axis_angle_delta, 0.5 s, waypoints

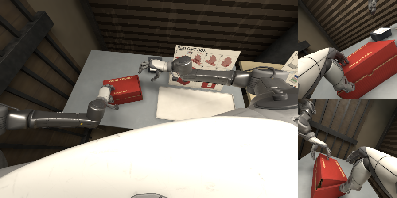R 536 -106 221, 9 54 -84, 57 67 48, 77, tips 11 4 134, 25 97 136, 6 98 135, -12 98 131. L 503 136 128, 26 -10 -96, -96 10 -27, 68, tips 12 -9 134, 25 -93 135, 6 -93 136, -12 -94 131. Base. Head -14 65. Camera 114 -15 808, 41 -10 -91, -24 -97 0

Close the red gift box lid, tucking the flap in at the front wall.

right position: 1.5 -1.7 -0.9; rotation: -0.11 -0.27 -0.96 14.1; gripper: 5.6; thumb: 0.2 1.1 0.0; index: 0.0 -1.1 0.0; middle: 0.0 -1.2 0.0; ring: 0.0 -1.2 0.0
left position: -0.8 0.1 -1.9; rotation: 0.52 0.81 0.26 2.2; gripper: 7.2; thumb: 0.0 0.3 -0.1; index: 0.0 -0.3 0.0; middle: 0.0 0.2 -0.1; ring: 0.0 -0.3 0.0
base: 0.0 0.0 0.0
